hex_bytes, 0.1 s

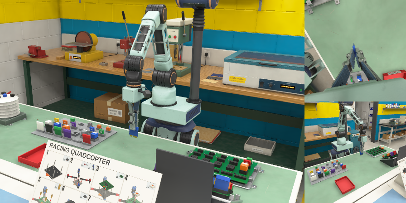R -73 584 1404, -1 100 1, -49 0 -87, 6. Base. Camera 744, 1 32 95, 100 -2 0

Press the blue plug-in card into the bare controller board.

9307EF81E800800800FFF800800800
